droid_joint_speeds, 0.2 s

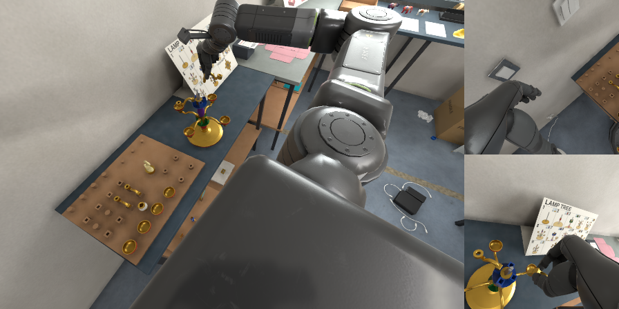R joints 94 87 -96 106 63 -62 55, 445 -492 298, 3 7 -100, 89 -47 -1, 0, tips 17 40 123, 17 54 124, 7 45 63, -10 43 56, -22 42 51. L joints 101 44 -57 93 83 -116 46, 444 241 541, -26 0 -97, -97 0 26, 96, tips 15 12 123, 21 -106 124, 4 -106 125, -13 -107 122, -28 -104 102. Torso joints 380. Base. Head -55 57. Camera 32 -59 699, 31 -44 -84, -82 -58 0

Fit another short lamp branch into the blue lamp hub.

[-0.28, -0.14, -0.14, -0.03, -0.30, 0.29, 0.23, 1.00, 0.000, 0.000, 0.000, 0.000, 0.000, 0.000, 0.000, 0.000, 0.000, 0.000, 0.000, 0.000, 0.000, 0.000, 0.000, 0.00, 0.00, 0.00, 0.00, 0.00, 0.00, 0.00, 0.00, 0.000, 0.000, 0.000, 0.000, 0.000, 0.000, 0.000, 0.000, 0.000, 0.000, 0.000, 0.000, 0.000, 0.000, 0.000, 0.000, 0.000, 0.000, 0.00, 0.00, 0.00]
